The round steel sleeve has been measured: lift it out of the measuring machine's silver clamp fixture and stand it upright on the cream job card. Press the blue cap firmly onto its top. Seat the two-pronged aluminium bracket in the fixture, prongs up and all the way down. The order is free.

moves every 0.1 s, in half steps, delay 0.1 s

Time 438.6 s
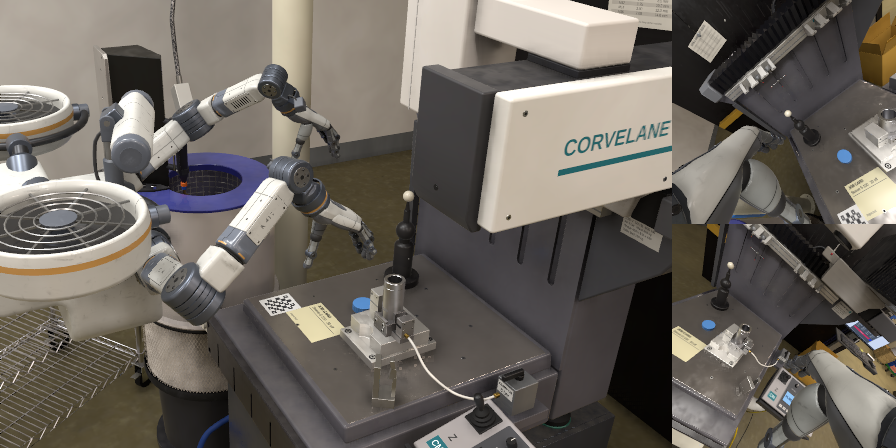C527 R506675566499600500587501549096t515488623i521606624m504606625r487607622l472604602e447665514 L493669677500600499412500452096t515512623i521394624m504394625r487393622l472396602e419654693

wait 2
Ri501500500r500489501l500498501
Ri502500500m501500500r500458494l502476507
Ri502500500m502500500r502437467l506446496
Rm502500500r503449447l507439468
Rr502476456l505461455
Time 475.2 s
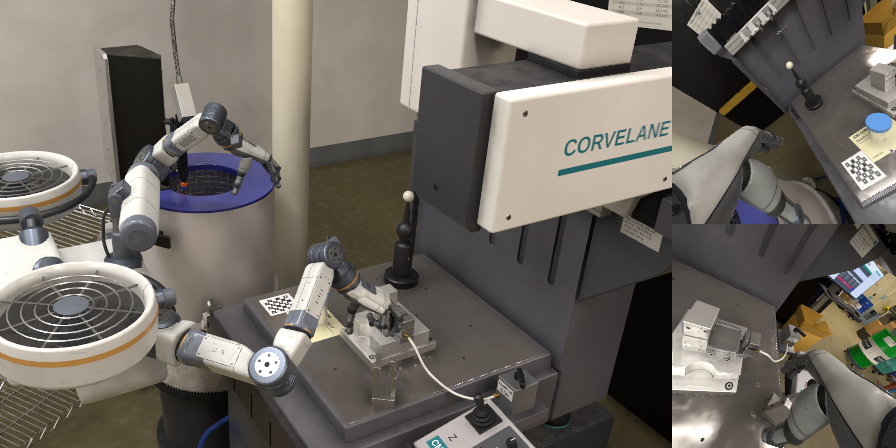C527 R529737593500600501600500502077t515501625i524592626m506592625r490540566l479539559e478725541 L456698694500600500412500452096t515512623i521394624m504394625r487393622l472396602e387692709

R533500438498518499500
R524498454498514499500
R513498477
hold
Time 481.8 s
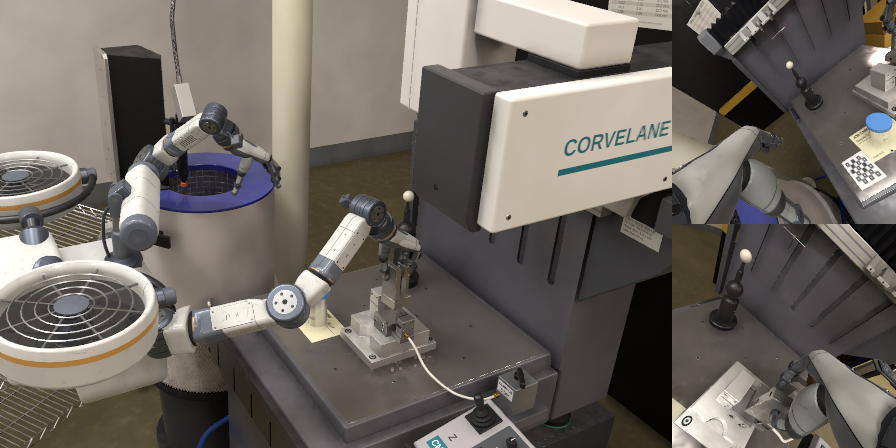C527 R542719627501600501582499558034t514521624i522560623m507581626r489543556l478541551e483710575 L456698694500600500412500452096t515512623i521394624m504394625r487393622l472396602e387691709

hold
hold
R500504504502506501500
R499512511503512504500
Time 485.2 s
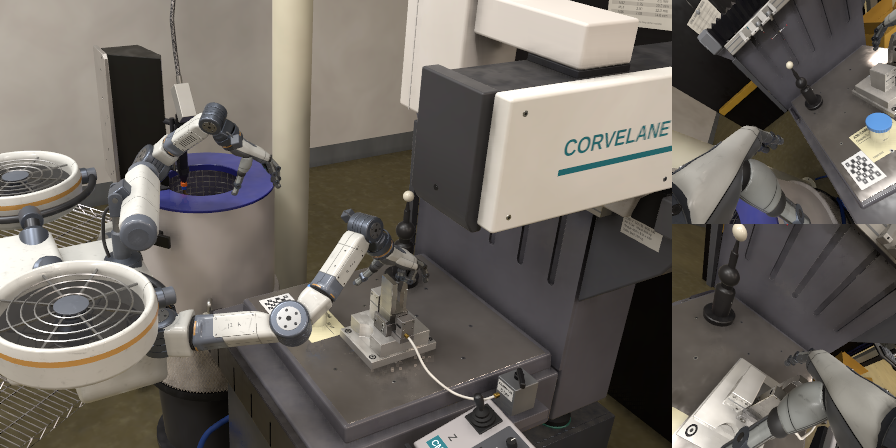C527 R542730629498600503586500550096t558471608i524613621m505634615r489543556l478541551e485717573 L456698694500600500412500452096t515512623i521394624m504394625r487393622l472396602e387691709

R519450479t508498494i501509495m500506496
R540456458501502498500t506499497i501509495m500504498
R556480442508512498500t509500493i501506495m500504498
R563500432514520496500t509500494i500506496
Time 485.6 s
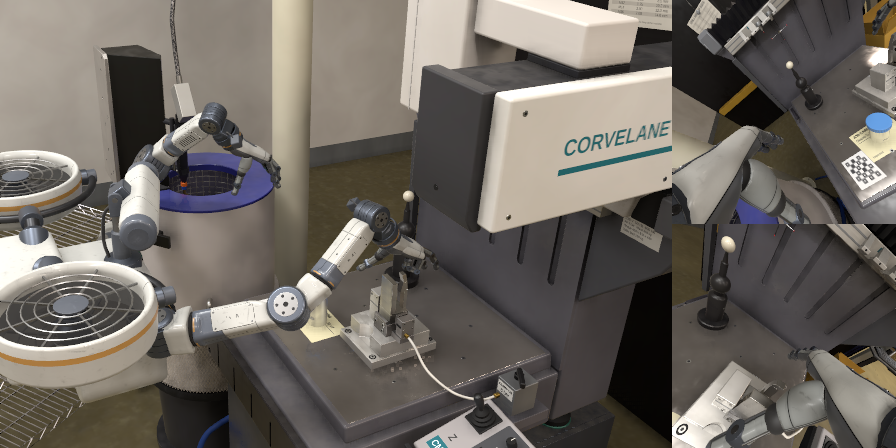C527 R548720623499600505587499549096t569473603i525625614m505642610r489543556l478541551e483709575 L456698694500600500412500452096t515512623i521394624m504394625r487393622l472396602e387691709

R564512428517524494500t508498493i500505496m500503498
R563512430520528493500t507500495i500507494m500503498e503512458
R563512430522530494500t509500492i501504496m500503498
R564514431522530494500t508499491i501506495m500503498
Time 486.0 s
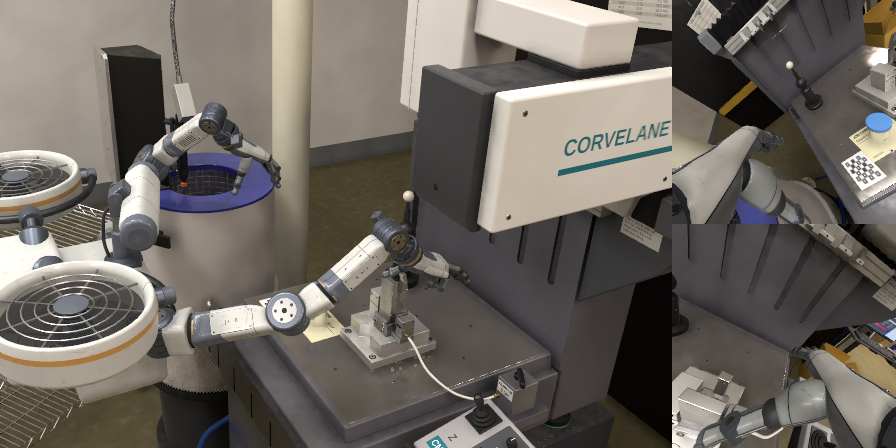C527 R560722610504599516594491533096t579475598i525631610m504646608r489543556l478541551e484711569 L456698694500600500412500452096t515512623i521394624m504394625r487393622l472396602e387691709

R565526438519528495500t508499490i501507493m500503498
R563538448520528493500t507501493i501506493m500503498
R558556462520528493500i500505495m500503498
R555570476520528493500i500505494m500503497
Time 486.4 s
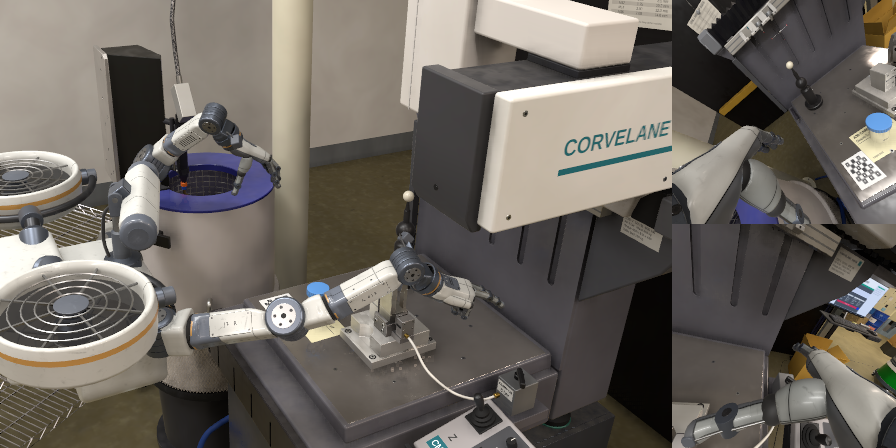C527 R574727596513594530598483509096t590475587i526638602m504650605r489543556l478541551e484713566 L456698694500600500412500452096t515512623i521394624m504394625r487393622l472396602e387691709

R549578491520528493500
R542582498519530495500i500502498
R534578505519528495500m500501499
R528574511517524494500
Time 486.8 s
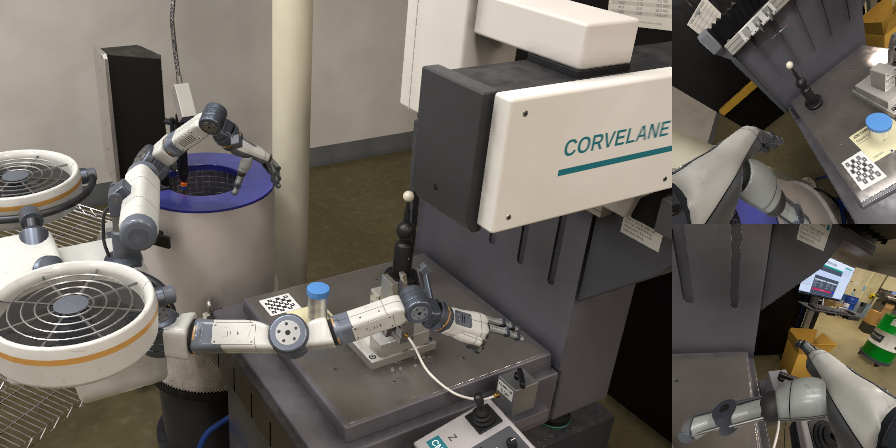C527 R586746593526587541596480482096t592476585i526644596m504653602r489543556l478541551e485726566 L456698694500600500412500452096t515512623i521394624m504394625r487393622l472396602e387691709

R522562510515520494500i500501499
R516546509511514497500i501502497
R507524504505508498500
hold
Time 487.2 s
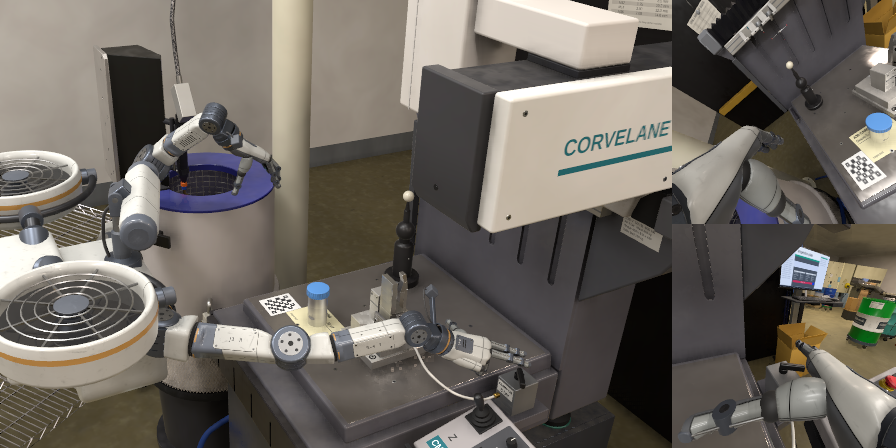C527 R591758596534582546592479468096t592476585i527645596m504653602r489543556l478541551e485731568 L456698694500600500412500452096t515512623i521394624m504394625r487393622l472396602e387691709

R500500500i500503496
Ri500503496
hold
Ri500501499
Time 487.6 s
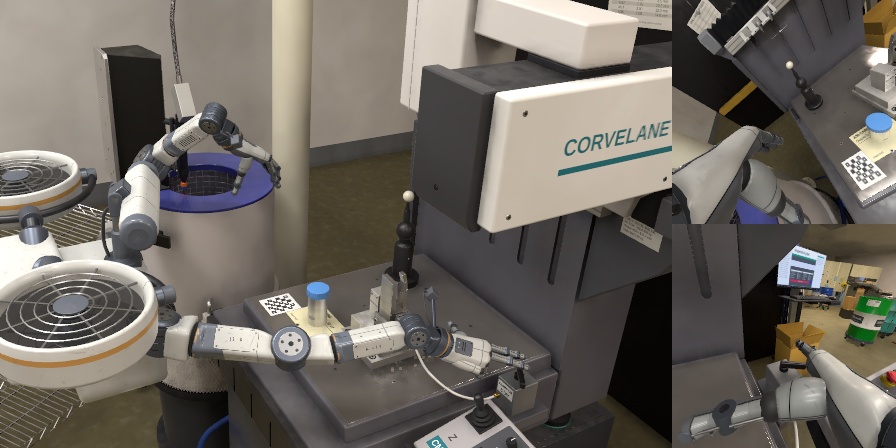C527 R591758596535582545592479467096t592476585i527646594m504653602r489543556l478541551e485731568 L456698694500600500412500452096t515512623i521394624m504394625r487393622l472396602e387691709

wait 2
R500522500i500500501
R500544500
R501550498
R500540500i500501498
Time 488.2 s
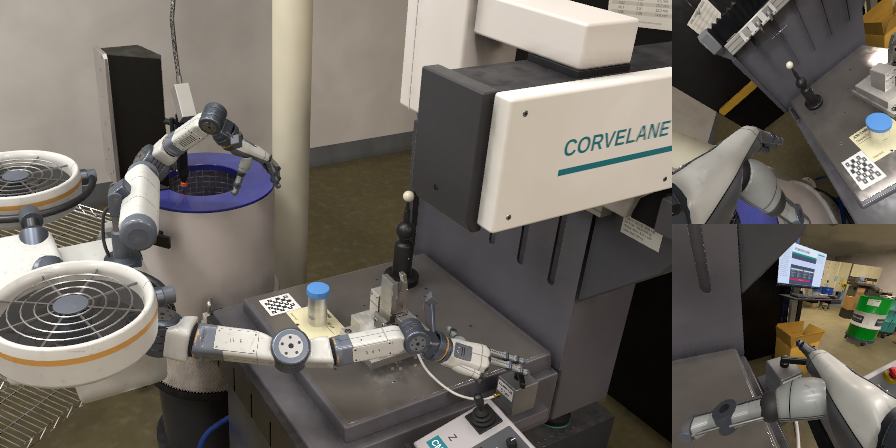C527 R591764596535582545592479467096t592476585i527645595m504653602r489543556l478541551e485734569 L456698694500600500412500452096t515512623i521394624m504394625r487393622l472396602e387691709

R495522502500498500500
R488508500500498504500m498498503
R479502500500498509500i500503496m496494507
R473498503500496509500m495492509e497508461
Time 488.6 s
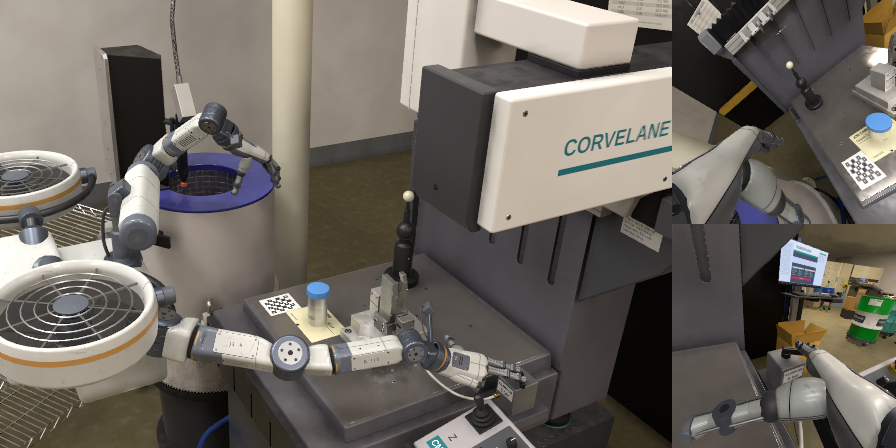C527 R589768596534582545592479468096t592476585i527644596m506657597r489543556l478541551e484738565 L456698694500600500412500452096t515512623i521394624m504394625r487393622l472396602e387691709

R472498505499494511500m494491510e495500468
R474500506500494512500i500501499m494491510
R475504509501492510500m495490510
R476506510500490509500m497490510
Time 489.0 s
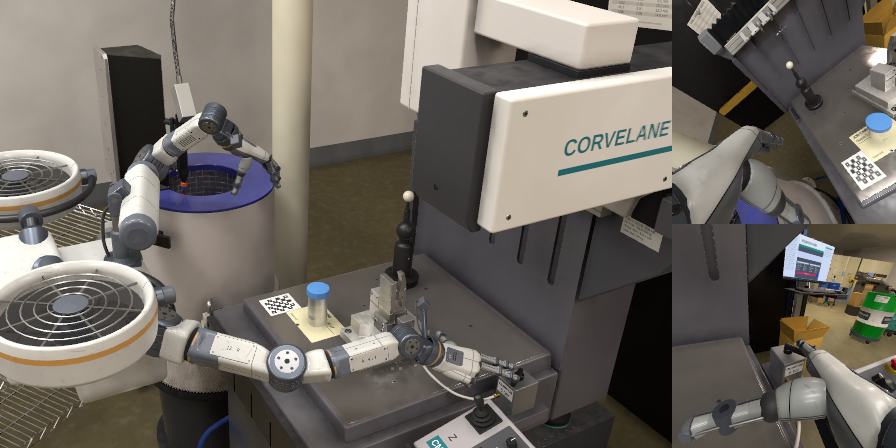C527 R584766597529584546594483471096t592476585i527646593m503655600r489543556l478541551e483738559 L456698694500600500412500452096t515512623i521394624m504394625r487393622l472396602e387691709

R482508508501490507500i500499501m498491510
R487510507501492507500m500491509
Ri500499501m502491509
Ri500498502m502492508
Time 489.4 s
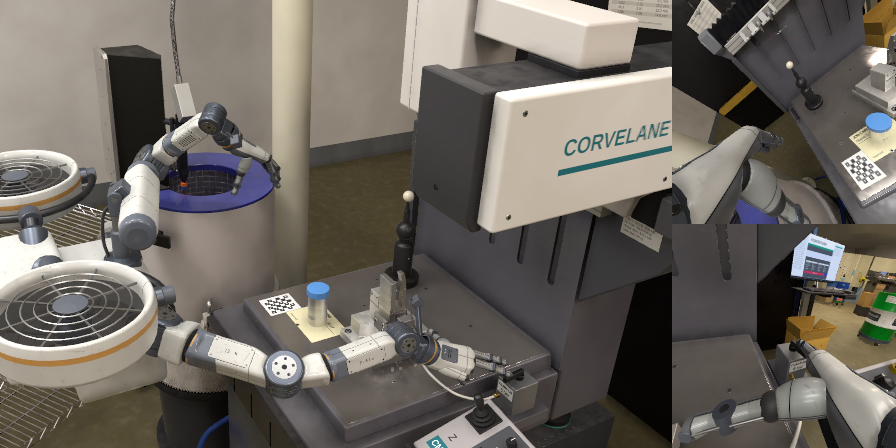C527 R581765598525585547596484477096t592476585i527646594m503654602r489543556l478541551e482739556 L456698694500600500412500452096t515512623i521394624m504394625r487393622l472396602e387691709

Rm502493507
Rm500494507
R495508504m498494507
R495488504m496494506
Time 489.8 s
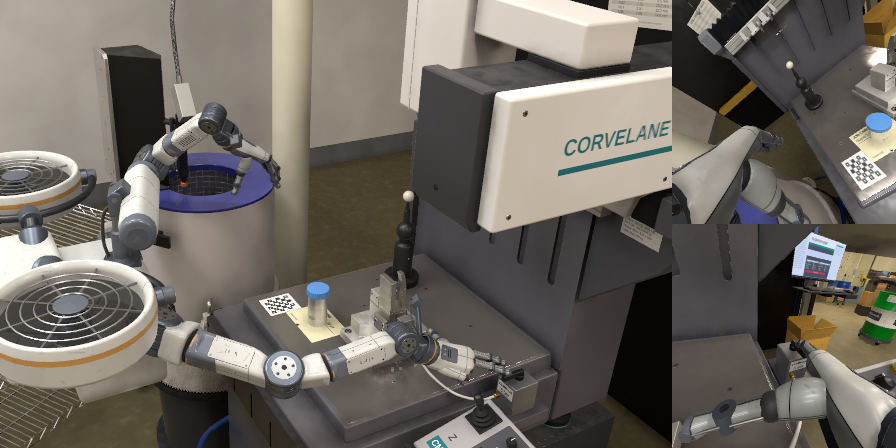C527 R581765598525585547596485477096t592476585i527644597m506653602r489543556l478541551e482739556 L456698694500600500412500452096t515512623i521394624m504394625r487393622l472396602e387691709

R498462503m495494506
R499432502m495497502
R495412497m499503497
R479414481m502505495
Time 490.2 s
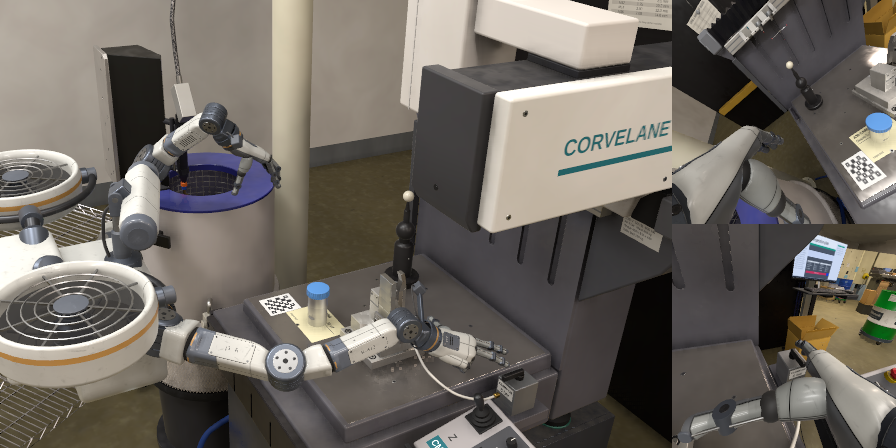C527 R580755599523585548597487478096t592476585i527644597m501648607r489543556l478541551e483735557 L456698694500600500412500452096t515512623i521394624m504394625r487393622l472396602e387691709

R462426465m503504496
R451444456
R449460455
R455474461m501501499e475498442
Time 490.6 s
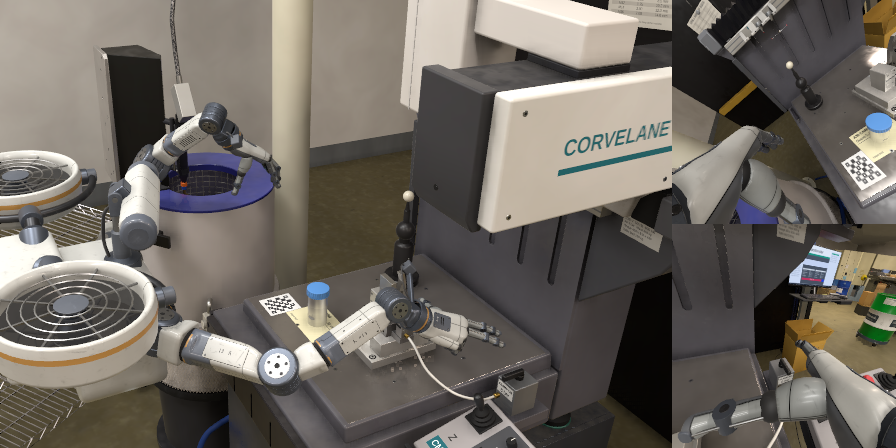C527 R571740591523585547597486478096t592476585i527644596m504653603r489543556l478541551e481731549 L456698694500600500412500452096t515512623i521394624m504394625r487393622l472396602e387691709

R467484472e479492456
R481490485e488496477
hold
hold
